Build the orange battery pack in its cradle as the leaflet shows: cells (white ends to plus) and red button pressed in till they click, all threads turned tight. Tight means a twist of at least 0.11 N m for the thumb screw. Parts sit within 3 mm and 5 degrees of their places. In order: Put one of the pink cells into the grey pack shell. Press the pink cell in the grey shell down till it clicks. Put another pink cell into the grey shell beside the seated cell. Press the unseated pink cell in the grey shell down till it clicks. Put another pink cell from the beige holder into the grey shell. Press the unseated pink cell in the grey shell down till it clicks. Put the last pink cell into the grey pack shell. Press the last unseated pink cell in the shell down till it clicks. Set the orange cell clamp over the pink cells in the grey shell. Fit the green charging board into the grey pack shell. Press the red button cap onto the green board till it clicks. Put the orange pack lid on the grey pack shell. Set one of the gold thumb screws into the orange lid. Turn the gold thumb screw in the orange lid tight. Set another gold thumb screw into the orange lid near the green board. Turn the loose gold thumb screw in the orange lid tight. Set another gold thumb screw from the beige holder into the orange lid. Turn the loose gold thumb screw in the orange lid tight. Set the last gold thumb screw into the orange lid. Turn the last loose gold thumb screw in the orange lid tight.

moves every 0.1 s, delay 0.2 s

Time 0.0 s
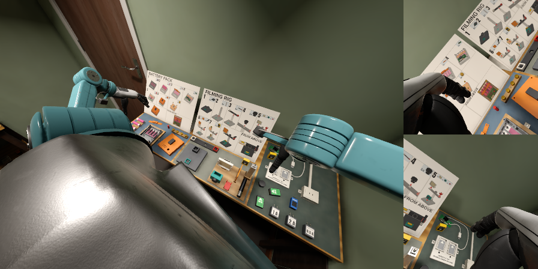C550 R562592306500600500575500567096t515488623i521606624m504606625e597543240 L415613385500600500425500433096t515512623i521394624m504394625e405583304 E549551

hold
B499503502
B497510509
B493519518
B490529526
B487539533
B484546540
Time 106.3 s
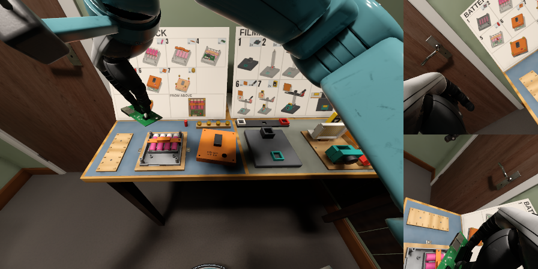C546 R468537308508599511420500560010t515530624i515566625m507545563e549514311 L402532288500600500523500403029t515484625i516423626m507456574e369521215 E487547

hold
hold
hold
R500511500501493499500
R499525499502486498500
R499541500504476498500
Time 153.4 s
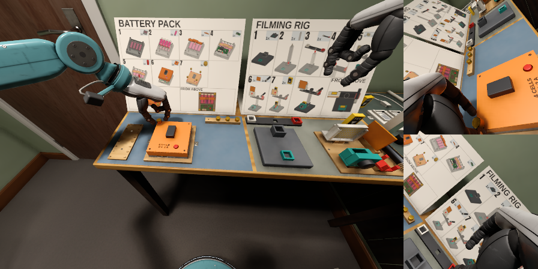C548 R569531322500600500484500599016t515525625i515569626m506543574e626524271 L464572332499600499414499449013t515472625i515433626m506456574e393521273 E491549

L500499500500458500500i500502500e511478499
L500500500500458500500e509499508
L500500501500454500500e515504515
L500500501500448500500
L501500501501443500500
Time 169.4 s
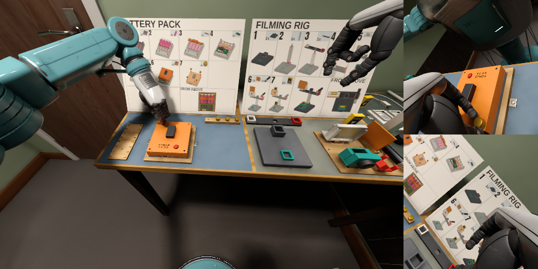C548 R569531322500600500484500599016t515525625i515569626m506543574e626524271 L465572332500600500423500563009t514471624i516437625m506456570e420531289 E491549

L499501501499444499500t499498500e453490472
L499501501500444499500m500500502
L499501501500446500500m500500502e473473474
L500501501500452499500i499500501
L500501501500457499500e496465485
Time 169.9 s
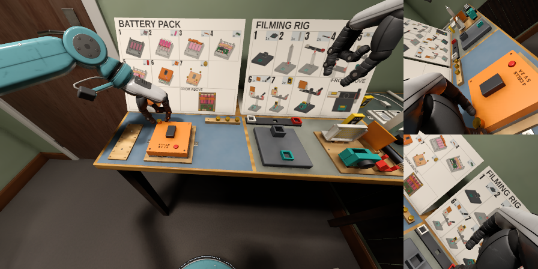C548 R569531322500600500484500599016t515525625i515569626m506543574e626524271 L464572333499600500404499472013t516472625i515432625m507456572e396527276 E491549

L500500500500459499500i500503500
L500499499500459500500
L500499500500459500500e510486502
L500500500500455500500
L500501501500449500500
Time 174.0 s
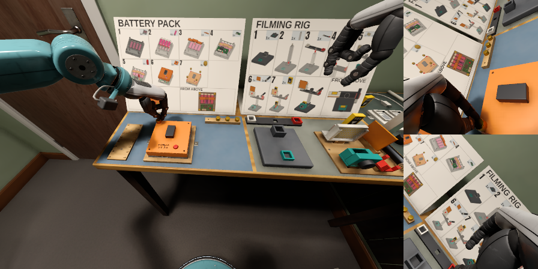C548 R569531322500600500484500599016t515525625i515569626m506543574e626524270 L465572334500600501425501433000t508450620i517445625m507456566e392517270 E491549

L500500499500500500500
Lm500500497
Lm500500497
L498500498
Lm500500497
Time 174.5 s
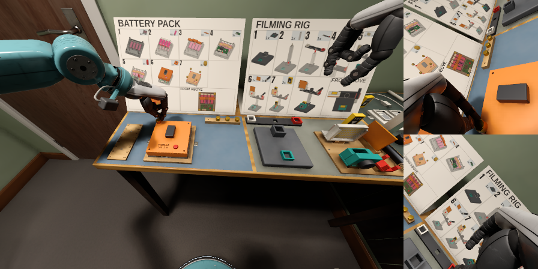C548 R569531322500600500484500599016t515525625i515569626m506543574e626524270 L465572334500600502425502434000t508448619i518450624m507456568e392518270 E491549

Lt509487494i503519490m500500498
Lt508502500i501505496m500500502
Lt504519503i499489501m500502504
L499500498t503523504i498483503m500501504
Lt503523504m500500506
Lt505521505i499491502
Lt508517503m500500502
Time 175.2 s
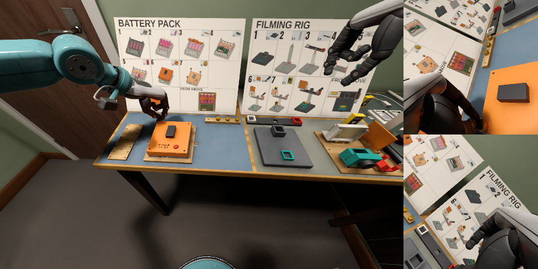C548 R569531322500600500484500599016t515525625i515569626m506543574e626524271 L465572334500600502425502434000t508456620i517442624m507457570e392518270 E491549

Lt509510502m500500501
Lt503500501i499500500
Lt499496500
Lt498494500
hold
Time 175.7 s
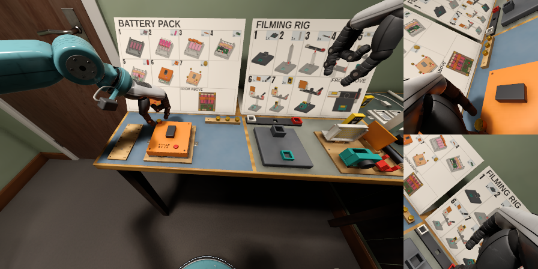C548 R569531322500600500484500599016t515525625i515569626m506543574e626524271 L465572334500600502425501434019t517479625i516433626m507456574e392518271 E491549

hold
hold
L500501498499499500500t500498500i500501500
L500502496
L500501497499496500500
L500500499499494500500
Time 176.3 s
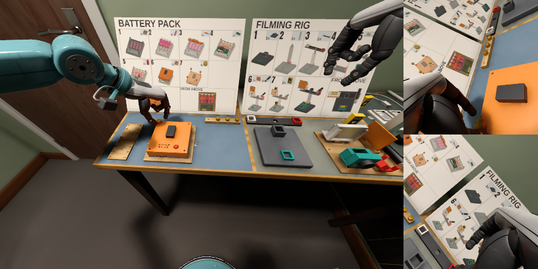C548 R569531322500600500484500599016t515525625i515569626m506543574e626524271 L465572333500600501425501433014t515473625i515433627m507456574e392518271 E491549

L500500500500493500500
L500500500500492500500
hold
L500500500500498500500
hold
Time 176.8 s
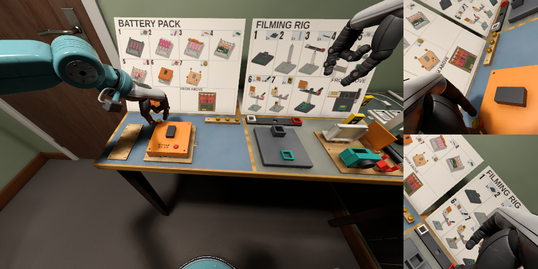C548 R569531322500600500484500599016t515525625i515569626m506543574e626524271 L465572333500600500433500426012t515472625i515433627m507456574e392516270 E491549

hold
Lt500497500i501506500
L499500500t500495500i501509500
Lt500495500i501509500
Li501509499
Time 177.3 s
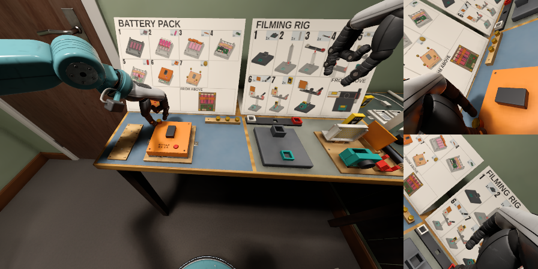C548 R569531322500600500484500599016t515525625i515569626m506543574e626524271 L465572333500600500434500425011t515471625i515434627m507456574e392516270 E491549

Lt500497499
L500500500500501501500t501487496i502515495m500500499
L500500500500508500500t502475491i504525489m500500497
L500500500500515500500t503469486i506531483
L500500500500518500500i506530484m500500497
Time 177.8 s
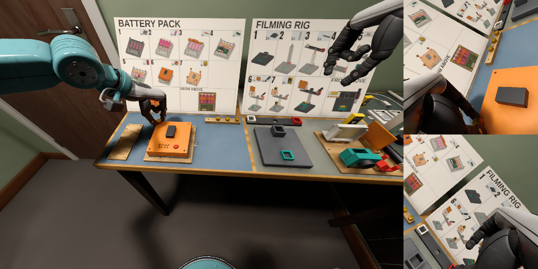C548 R569531322500600500484500599016t515525625i515569626m506543574e626524271 L464572333500600500433500426004t515468625i516443627m507456574e392516270 E491549

L500500500500519500500t503468486i506531484m500500497e501509504
L500500500500519500500t502470487m500500497
L501500499500518500500m500500497
L501500498499512500500
Lt497470487i506533483m500500497
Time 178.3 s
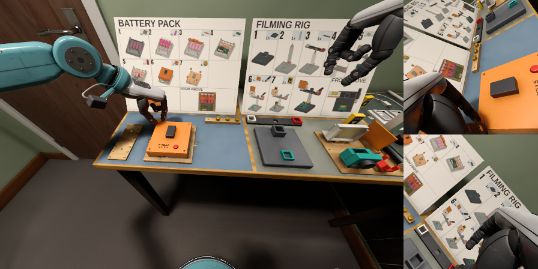C548 R569531322500600500484500599016t515525625i515569626m506543574e626524271 L464572333500600501414501449002t519467624i516443626m507456569e392521271 E491549

L501500498499502500500
hold
Lt495471488m500500497
hold
L502500498499504501500
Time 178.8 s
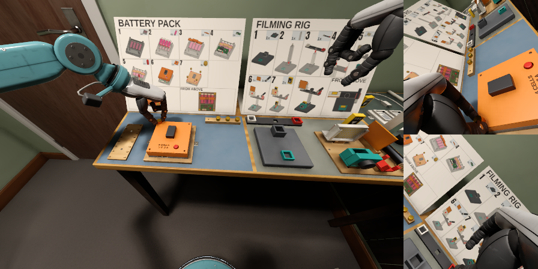C548 R569531322500600500484500599016t515525625i515569626m506543574e626524271 L464572333501600501409501458002t521466624i516442626m507456566e392523272 E491549

L502500498499511501500
L502500498499517500500
L502500497499519500500t494471487m500499499
L502500496499519500500
L502500495499519501500
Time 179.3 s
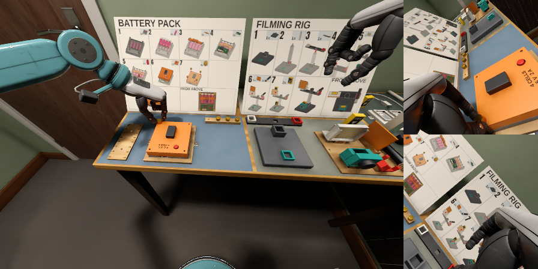C548 R569531322500600500484500599016t515525625i515569626m506543574e626524270 L464572333501600501404501472002t520466624i516442626m507456563e394525274 E491549

L502501494498515501500t501475489i506533483
Lt508485493i506528485e505501504
hold
Lt508484492
Lt508483492i506528485
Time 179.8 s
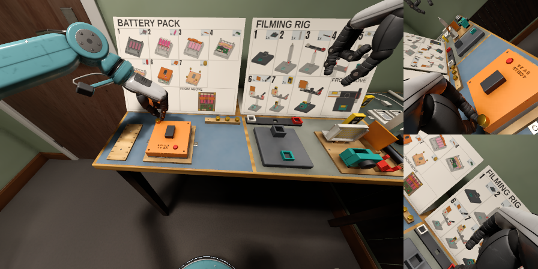C548 R569531322500600500484500599016t515525625i515569626m506543574e626524270 L465571334501600502400501494000t510453620i517449625m507455562e398528278 E491549

hold
L500499499500500500500
Lt508483492i506529485
Lt507483491i506527485
Li506526486
Lt507483491
Lt507485492i506523488
Lt506493496i505516493m500499498
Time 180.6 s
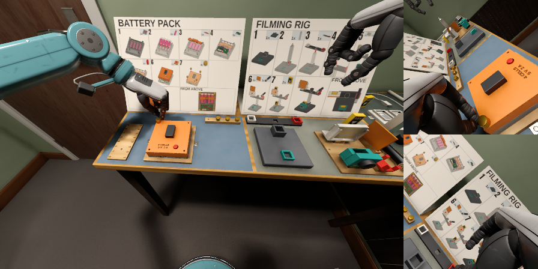C548 R569531322500600500484500599016t515525625i515569626m506543574e626524271 L465571334502600502400502494000t509454620i517451625m507455562e398528278 E491549

L499500499t505500499i504508497m500499497
L499500500t504508501i503500500
L500499501t504507502i503499501m500501501
L501498498t502506501m500502505
L501495498t502499500i500504499m500502506
L500494499t502491498i501511496
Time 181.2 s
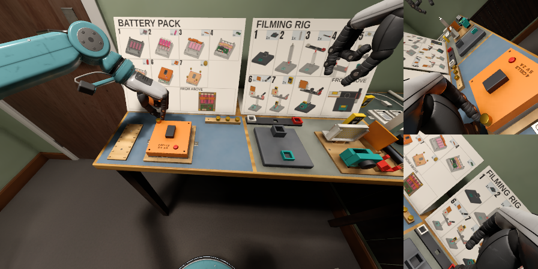C548 R569531322500600500484500599016t515525625i515569626m506543574e626524270 L465571335502600502400502494000t513461621i520449626m507455561e399528278 E491549

L500492499t502489498i501513495m500500501
L499492498500496500500t501494499i500508497m500500501
L498494495499492501500t501505501i497495501m500500504
L497497493498489501500t500514502i495481503m499500506
L497498493498489501500t500515501i495478503m499500506
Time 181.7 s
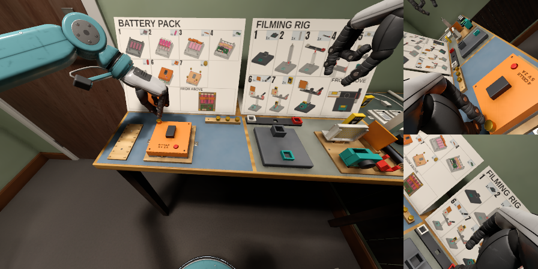C548 R569531322500600500484500599016t515525625i515569626m506543574e626524271 L465568334501600502400501491000t513459621i523454624m507456566e399527278 E491549

L498500496499492501500t500511501i497480502m500500505
Li498485500
Lt501501501i498492499m500500502
Li498499498
hold
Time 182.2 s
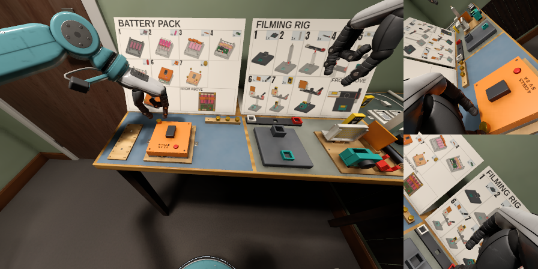C548 R569531322500600500484500599016t515525625i515569626m506543574e626524271 L464567332499600500402499478016t514475623i517431627m506456574e395524275 E491549

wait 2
L500501499500502500500t501501500i500501500
L500502499500508500500t501497500i500505499m500500499
L500504500500512499500t501499500i500501500m500501500e506503505
L500505501t500497500i500504499m500500499e505503505
L500505500500503500500t500500501i499498500m500500501e502502502
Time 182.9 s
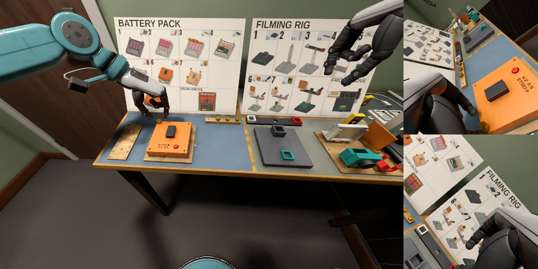C548 R569531322500600500484500599016t515525625i515569626m506543574e626524271 L464567332500600500402500483014t515474624i516434626m506456574e396525276 E491549

L500505500
L500505500
L500505500
L500504500
L500503500
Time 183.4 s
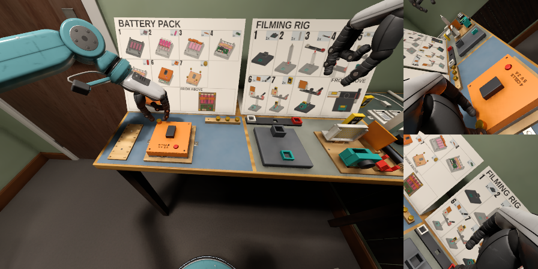C548 R569531322500600500484500599016t515525625i515569626m506543574e626524271 L464570332500600500400500490013t515473625i515434625m506457575e397527277 E491549

L500502500
L499502500
hold
L500501500
hold
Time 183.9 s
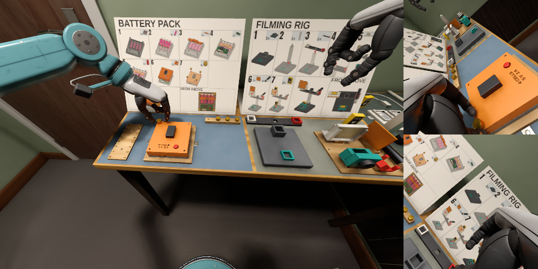C548 R569531322500600500484500599016t515525625i515569626m506543574e626524271 L464571332500600500400500490013t515473625i515433625m506457575e396527277 E491549

L500501500
L500501500
L500501500
L500501500
L500502500
hold
L500500500
hold
hold
Li500500501
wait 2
L500500501t500496500i500504500
Lt500493500i501507500
L500500501i501508500
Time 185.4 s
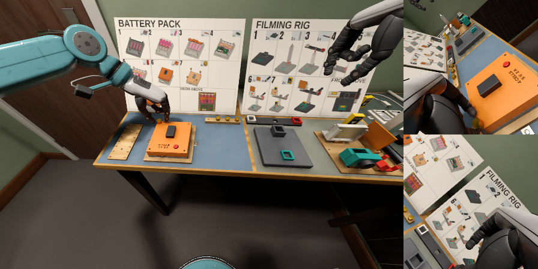C548 R569531322500600500484500599016t515525625i515569626m506543574e626524271 L464572332500600500400500490013t515473625i515434626m506457575e396528277 E491549

Lt500494500i501508500
Lt500499499i501507499
L500501500500501501500t500492497i501508497m500500499
L500501500500508500500t502480493i503518492m500500497
L500500500500515500500t503470487i505528486
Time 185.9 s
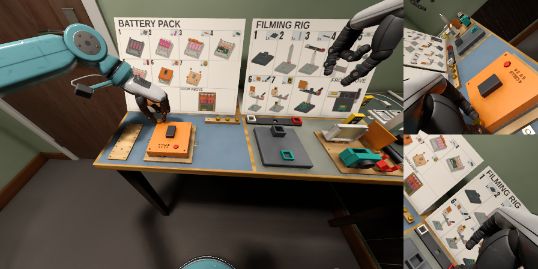C548 R569531322500600500484500599016t515525625i515569626m506543574e626524271 L464572332500600500400500490004t515468625i516441627m506457575e397528277 E491549

L500500500500518500500t503468486i506529485m500500497
L501500500500519500500t503470487m500500497
L501500500499519500500m500500497
L500500500500518500500i506529485m500500497
L500500500500512501500m500500497
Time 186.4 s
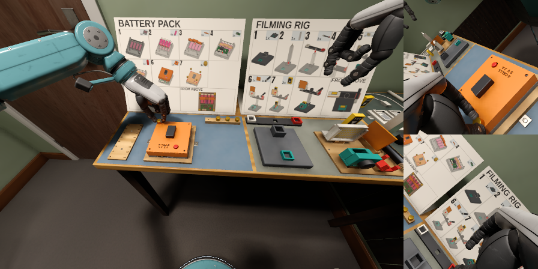C548 R569531322500600500484500599016t515525625i515569626m506543574e626524271 L464572332500600500402500518002t516466624i516443626m506456570e402530281 E491549

hold
Lm500500497
hold
Lt501470487m500500497
L500500499500503500500
L500500499500509500500
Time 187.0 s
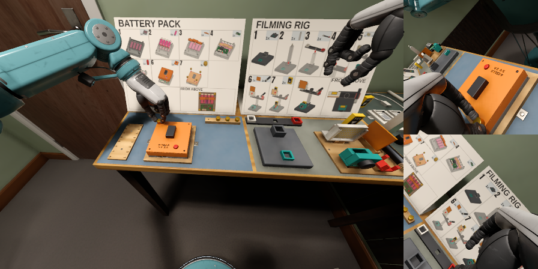C548 R569531322500600500484500599016t515525625i515569626m506543574e626524271 L464572332500600500405500531002t517466624i516443626m506456566e407531284 E491549

L500500500500513500500m500499498e513497506
L500500500500514500500
L500500500500514500500
L500500499500515500500
L500500499500512500500
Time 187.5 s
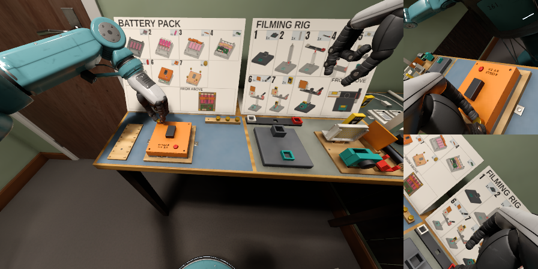C548 R569531322500600500484500599016t515525625i515569626m506543574e626524271 L464572332500600500410500543002t516466624i516442626m506455563e411530286 E491549

hold
hold
hold
L501500500500506501500
L501500500500512500500
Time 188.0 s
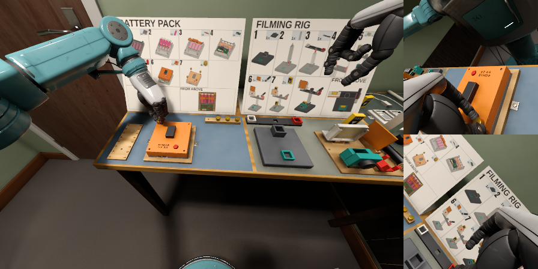C548 R569531322500600500484500599016t515525625i515569626m506543574e626524271 L464572332500600500419500559003t517466624i516443626m506455563e416531288 E491549

L500500500500515500500
L500500499500514500500
Lt498470487
L500500499500503500500
hold
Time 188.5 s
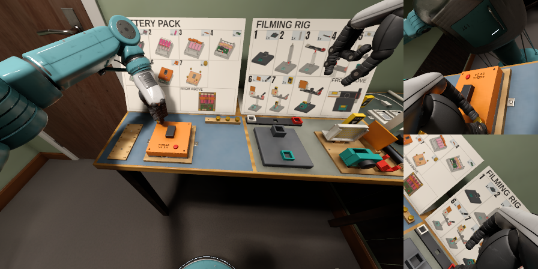C548 R569531322500600500484500599016t515525625i515569626m506543574e626524271 L464572332500600500431500573002t518466624i516443626m506455563e422531290 E491549

hold
hold
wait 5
Lt497477491i504523490
Lt499492498i502508498
Lt500501500i500499500
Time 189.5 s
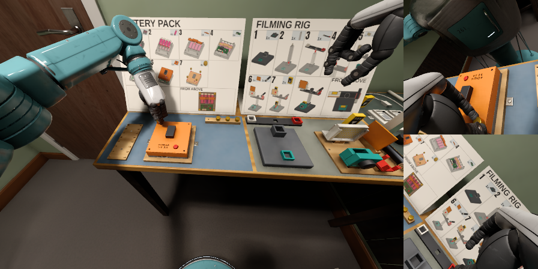C548 R569531322500600500484500599016t515525625i515569626m506543574e626524271 L464572332500600500433500575003t518466624i516443626m506455563e423531290 E491549

Lt500501500i499499500
L500500500t500501499i499498499
Lt500501499i499498499
Lt499505500i499494500m500500502
Lt498505500i499494500
Lt498502500i500496500m500501507
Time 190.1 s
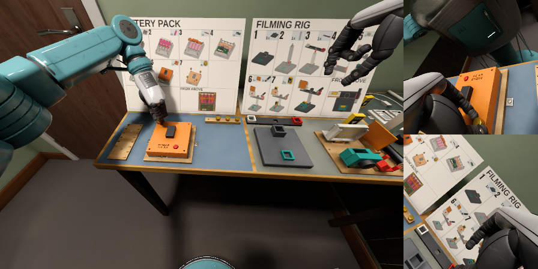C548 R569531322500600500484500599016t515525625i515569626m506543574e626524271 L464572332500600500433500574007t518470624i516440625m506455563e423531290 E491549

Lm500503506
Lt499498500m500501507
Lm500500505
Lt499499500
Lm500500502
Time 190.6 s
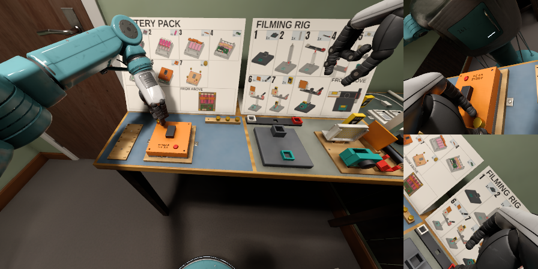C548 R569531322500600500484500599016t515525625i515569626m506543574e626524271 L465572332500600500433500574012t516473624i515434625m507457570e423531290 E491549

hold
Lm500500501
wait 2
L500500500500499500500
L499500499500497500500
L499500499500492500500
L499500500500484500500e481497494
L500500501500467501500
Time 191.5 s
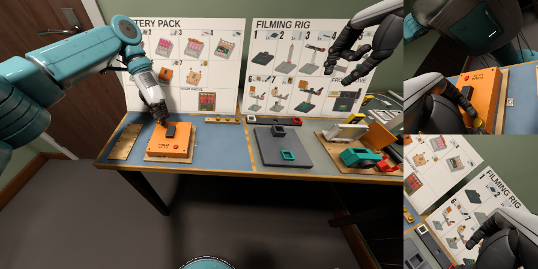C548 R569531322500600500484500599016t515525625i515569626m506543574e626524271 L464572332500600500432500573011t515472624i515434625m507457574e422531290 E491549

L500499501500451501500
L500500500500443500500e444494471
L500500500501445499500
L500500500501464498500
L500500500
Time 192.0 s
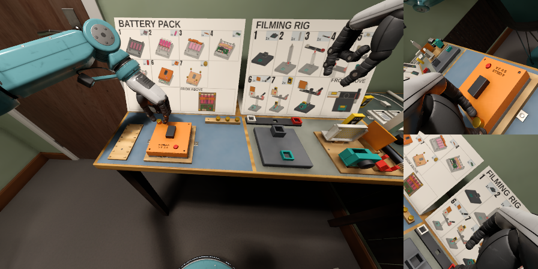C548 R569531322500600500484500599016t515525625i515569626m506543574e626524271 L464572332498600499401498516011t515472624i516435625m507457574e403529282 E491549

hold
hold
hold
Lt500495500i500504500
L500500501
Li500504500
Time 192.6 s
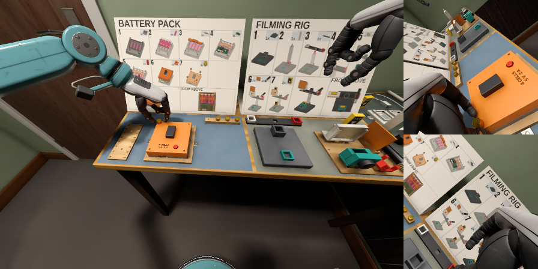C548 R569531322500600500484500599016t515525625i515569626m506543574e626524271 L464572332500600500401500485011t515472624i516435625m507457574e396527276 E491549

Lt500501500i500505500
Lt500501500
L501500500500501500500i501505500
L500500500500507500500t500493498i501505498
L500500500500515500500t502481494i503515494m500500497
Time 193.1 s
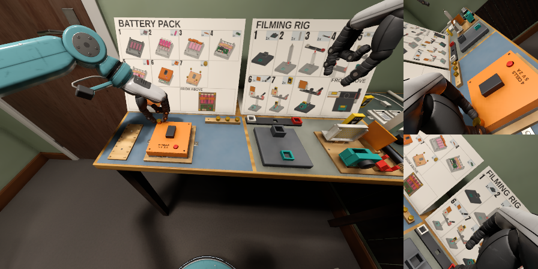C548 R569531322500600500484500599016t515525625i515569626m506543574e626524271 L464572332500600500401500485006t515469625i516440626m507457574e396528276 E491549

L500500500500519500500t503472489i505524488
L500499499500519500500t503471488i505526487m500500497
L500499499500519500500t502472488i506527487m500500497e515499509
L501499499500518500500m500500497
L501499499500511500500m500500497
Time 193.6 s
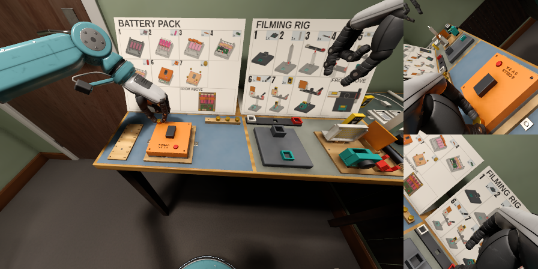C548 R569531322500600500484500599016t515525625i515569626m506543574e626524271 L464572332500600500400500509002t517466624i516442625m507457571e401530280 E491549

Lt500472488i505526487m500500497
L500500499500501501500
Lm500500497
hold
L500499499500503500500m500500497
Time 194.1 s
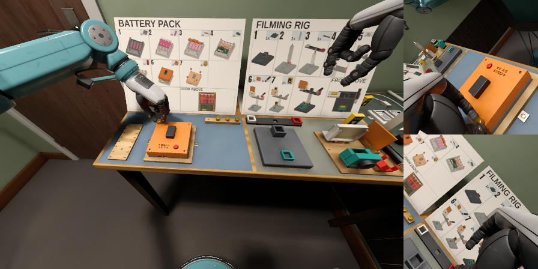C548 R569531322500600500484500599016t515525625i515569626m506543574e626524271 L464572332500600500403500526002t517466624i516442625m507456567e405530283 E491549

L500499499500510500500
L500500499499514500500
L500500499499516500500t499473488m500499499
L500500499500513500500
hold
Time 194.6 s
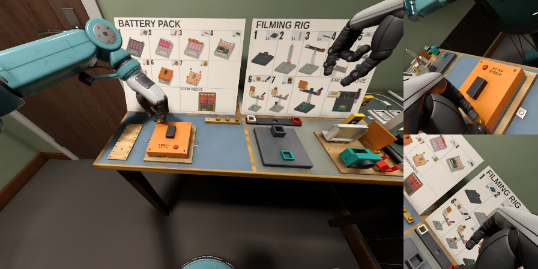C548 R569531322500600500484500599016t515525625i515569626m506543574e626524271 L464572332500600500407500538002t518466624i516442625m507456564e408530284 E491549

hold
hold
L500499499500505501500
L500499499500510501500
L500500499500512501500
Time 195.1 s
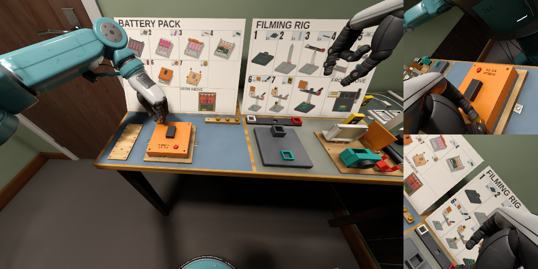C548 R569531322500600500484500599016t515525625i515569626m506543574e626524271 L464572332501600500412501548002t518466624i516442625m507455563e412531286 E491549

L500500499500511500500
L500500499500507500500
hold
hold
L500499499500504501500
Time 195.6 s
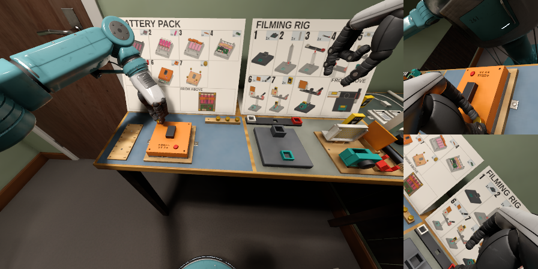C548 R569531322500600500484500599016t515525625i515569626m506543574e626524271 L464572332501600500421500562002t518466624i516442625m507455563e417531288 E491549

L500499499500509501500
L500500499500511501500t497473488i505527486
L500500499500510500500
L500500499500506500500
hold
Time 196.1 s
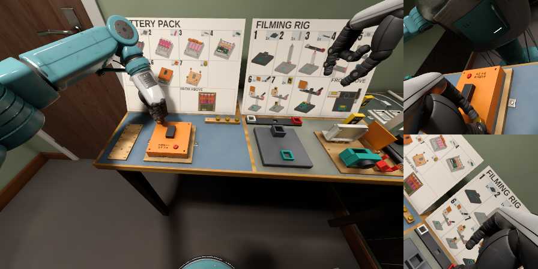C548 R569531322500600500484500599016t515525625i515569626m506543574e626524271 L464572332500600500427500569002t518466624i516442625m507455563e421531289 E491549

hold
L500500500500500500500
hold
hold
hold
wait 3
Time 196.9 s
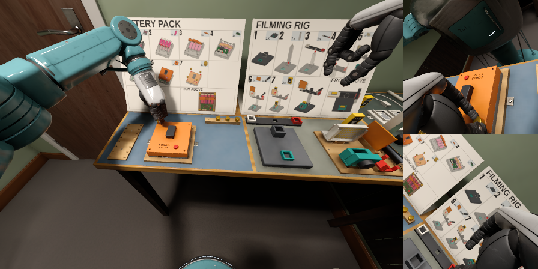C548 R569531322500600500484500599016t515525625i515569626m506543574e626524271 L465572332501600500432501574002t518466624i516442625m507455563e423531290 E491549

hold
Lt498475490i505526487
L500500499500499500500t497487496i502513495
L499499498500497501500t500501500i501500500
L499499499500492501500i500499500
L500499499500485500500t500501500i500498500
L500499500500471500500t500501500i499498500
L500499500500457500500t500502500i499497500e455499482
